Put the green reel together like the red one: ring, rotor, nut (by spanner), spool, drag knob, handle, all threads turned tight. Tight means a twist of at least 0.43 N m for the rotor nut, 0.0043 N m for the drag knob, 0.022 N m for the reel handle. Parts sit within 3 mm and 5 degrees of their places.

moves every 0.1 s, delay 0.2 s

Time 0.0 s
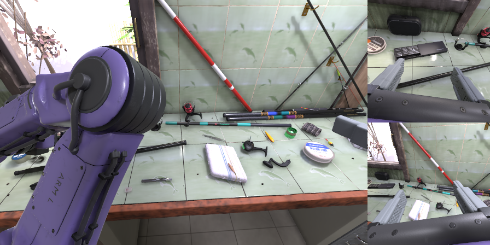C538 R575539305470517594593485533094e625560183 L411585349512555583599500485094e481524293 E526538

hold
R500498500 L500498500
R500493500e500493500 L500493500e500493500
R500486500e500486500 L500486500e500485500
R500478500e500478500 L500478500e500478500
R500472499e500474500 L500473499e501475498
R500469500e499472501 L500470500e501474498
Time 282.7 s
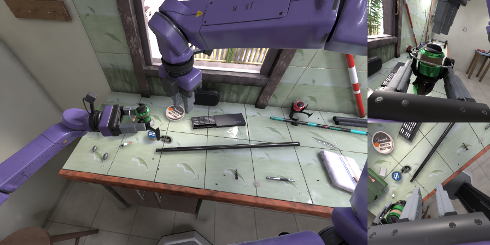C551 R504585333509599507576497436030e567515286 L470600336600500508508499400062e379599256 E491550

R564516496503503495500
R564515496503502494500e543507483
R564515496503502494530e549516487
R564516496504503494500e555527490
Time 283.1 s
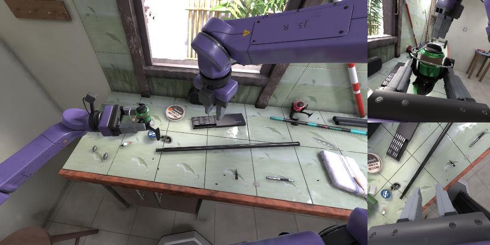C551 R527591331515598511574496433030e583515280 L470600336600500508508499400062e379599256 E491550

R564516497504503495500e557536490
R565516497504503494500e556542488
R565516497503503494500e554548484
R564515496504503494500e551554480
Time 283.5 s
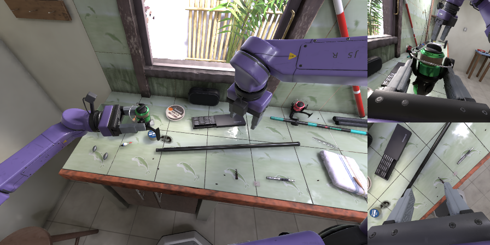C551 R550596330522597515571495430060e603523275 L470600336600500508508499400062e379599256 E491550

R563515495504503494500e547562476
R563515495504502494500e542572474
R561516495503502494500e536592475
R558515495503502494500e523606478
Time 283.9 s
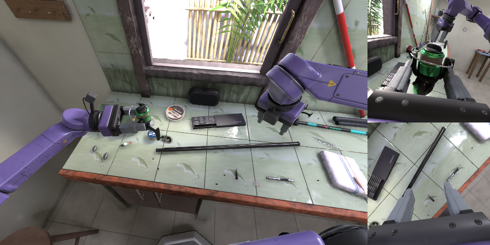C551 R573602329528594519569494428060e622543268 L470600336600500508508499400062e379599257 E491550

R555516494503503495500e511598473
R555516492504503495500e502573464
R560516490504504494500e499550455
R564515489504504494500
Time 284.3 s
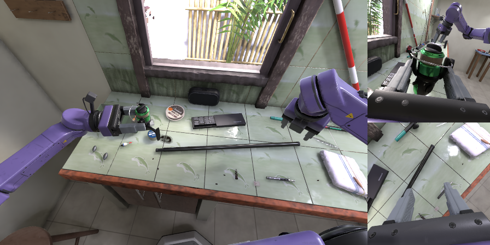C551 R594607327533592523567494426060e631578259 L470600336600500508508499400062e378599256 E491550

R566515489504503494500
R565515489504503494500
R564515488504503494500
R563515487504503494500
